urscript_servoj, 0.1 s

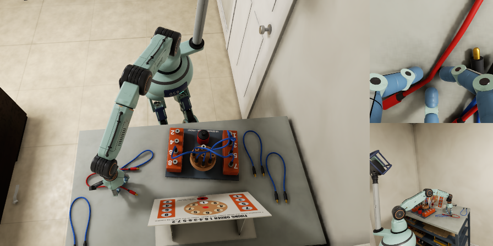R joints 45 58 52 6 64 159, 460 -476 17, 0 0 -100, -90 44 0, 24, tips 0 -21 146, 18 10 146, -17 10 147. Torso joints 272. Base. Camera 906 -359 1213, -44 21 -87, 44 90 0
servoj([0.7799, 1.0188, 0.9083, 0.1091, 1.1160, 2.7710])
rq_move(211)
set_thumb([0.000, -0.021, 0.146])
set_index([0.018, 0.010, 0.146])
set_middle([-0.017, 0.010, 0.147])
set_torso([0.272])
set_base([0.000, 0.000, 0.0000])

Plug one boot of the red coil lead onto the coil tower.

rq_move(210)
set_thumb([0.000, -0.020, 0.147])
set_middle([-0.018, 0.010, 0.146])
